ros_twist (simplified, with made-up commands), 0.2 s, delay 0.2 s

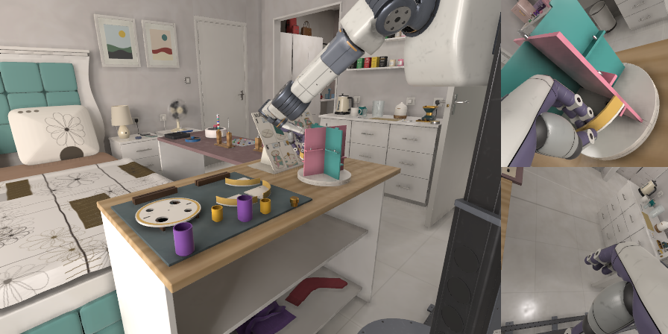R 370 -390 542, 0 0 -100, 100 0 0, 96, tips 15 -12 123, 21 106 124, 4 106 125, -13 107 122, -28 104 102. L 531 249 111, -6 -16 -99, 37 91 -17, 0, tips 16 -39 124, 23 -53 126, 7 -53 125, -10 -43 56, -22 -42 51. Base. Camera -580 678 403, 94 -18 -29, -19 -98 -3

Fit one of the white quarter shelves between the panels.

right_twist: {linear: {x: 0.000, y: 0.000, z: 0.000}, angular: {x: 0.00, y: 0.00, z: 0.00}}
right_gripper: {position: 0.096}
right_thumb: {thumb_x: 0.000, thumb_y: 0.000, thumb_z: 0.000}
right_index: {index_x: 0.000, index_y: 0.000, index_z: 0.000}
right_middle: {middle_x: 0.000, middle_y: 0.000, middle_z: 0.000}
right_ring: {ring_x: 0.000, ring_y: 0.000, ring_z: 0.000}
right_little: {little_x: 0.000, little_y: 0.000, little_z: 0.000}
left_twist: {linear: {x: -0.003, y: -0.001, z: -0.011}, angular: {x: 0.00, y: 0.00, z: 0.00}}
left_gripper: {position: 0.000}
left_thumb: {thumb_x: 0.000, thumb_y: 0.000, thumb_z: 0.000}
left_index: {index_x: 0.000, index_y: 0.000, index_z: 0.000}
left_middle: {middle_x: 0.000, middle_y: 0.000, middle_z: 0.000}
left_ring: {ring_x: 0.000, ring_y: 0.000, ring_z: 0.000}
left_little: {little_x: 0.000, little_y: 0.000, little_z: 0.000}
cmd_vel: {linear: {x: 0.000, y: 0.000}, angular: {z: 0.00}}
